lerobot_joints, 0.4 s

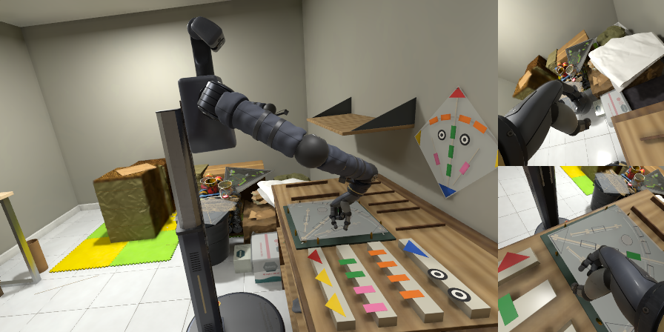R joints 54 37 -82 63 94 -80 -83, 457 -274 920, -20 -36 -91, -37 89 -27, 16, tips 15 26 124, 15 69 125, 6 44 74, -10 41 66, -21 39 59. L joints 70 77 -84 122 53 -108 134, 401 440 1143, 0 0 -100, 0 -100 0, 33, tips 15 -23 125, 24 -71 126, 6 -71 125, -10 -40 66, -21 -39 59. Torso joints 920. Base. Camera 19 -1043 1427, 15 95 -27, 98 -18 -11
{"right_j1.pos": 54.0, "right_j2.pos": 36.8, "right_j3.pos": -82.1, "right_j4.pos": 62.6, "right_j5.pos": 93.8, "right_j6.pos": -79.8, "right_j7.pos": -83.3, "right_grip.pos": 16, "right_thumb_x.pos": 15.2, "right_thumb_y.pos": 25.6, "right_thumb_z.pos": 124.3, "right_index_x.pos": 15.2, "right_index_y.pos": 69.1, "right_index_z.pos": 125.2, "right_middle_x.pos": 6.2, "right_middle_y.pos": 43.6, "right_middle_z.pos": 74.0, "right_ring_x.pos": -9.8, "right_ring_y.pos": 40.7, "right_ring_z.pos": 65.6, "right_little_x.pos": -21.4, "right_little_y.pos": 38.8, "right_little_z.pos": 59.3, "left_j1.pos": 69.6, "left_j2.pos": 76.9, "left_j3.pos": -83.5, "left_j4.pos": 122.5, "left_j5.pos": 52.9, "left_j6.pos": -107.9, "left_j7.pos": 134.1, "left_grip.pos": 34, "left_thumb_x.pos": 14.5, "left_thumb_y.pos": -23.0, "left_thumb_z.pos": 124.6, "left_index_x.pos": 23.8, "left_index_y.pos": -70.5, "left_index_z.pos": 125.7, "left_middle_x.pos": 6.5, "left_middle_y.pos": -70.6, "left_middle_z.pos": 125.3, "left_ring_x.pos": -9.7, "left_ring_y.pos": -40.1, "left_ring_z.pos": 66.4, "left_little_x.pos": -21.0, "left_little_y.pos": -39.4, "left_little_z.pos": 59.2, "t1.pos": 920.0, "forward.pos": 0.0, "left.pos": 0.0, "turn_left.pos": 0.0}

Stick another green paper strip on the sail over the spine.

{"right_j1.pos": 54.1, "right_j2.pos": 50.7, "right_j3.pos": -91.2, "right_j4.pos": 85.7, "right_j5.pos": 75.8, "right_j6.pos": -79.3, "right_j7.pos": -100.6, "right_grip.pos": 17, "right_thumb_x.pos": 15.3, "right_thumb_y.pos": 25.6, "right_thumb_z.pos": 124.3, "right_index_x.pos": 15.0, "right_index_y.pos": 68.9, "right_index_z.pos": 125.1, "right_middle_x.pos": 6.1, "right_middle_y.pos": 43.7, "right_middle_z.pos": 74.2, "right_ring_x.pos": -9.8, "right_ring_y.pos": 40.8, "right_ring_z.pos": 65.2, "right_little_x.pos": -21.2, "right_little_y.pos": 38.8, "right_little_z.pos": 59.3, "left_j1.pos": 69.6, "left_j2.pos": 76.9, "left_j3.pos": -83.6, "left_j4.pos": 122.5, "left_j5.pos": 52.8, "left_j6.pos": -107.8, "left_j7.pos": 134.2, "left_grip.pos": 34, "left_thumb_x.pos": 14.7, "left_thumb_y.pos": -23.1, "left_thumb_z.pos": 124.6, "left_index_x.pos": 23.9, "left_index_y.pos": -70.5, "left_index_z.pos": 125.7, "left_middle_x.pos": 6.5, "left_middle_y.pos": -70.2, "left_middle_z.pos": 125.4, "left_ring_x.pos": -9.8, "left_ring_y.pos": -40.0, "left_ring_z.pos": 66.1, "left_little_x.pos": -20.8, "left_little_y.pos": -39.3, "left_little_z.pos": 59.2, "t1.pos": 920.6, "forward.pos": 0.0, "left.pos": 0.0, "turn_left.pos": 0.0}
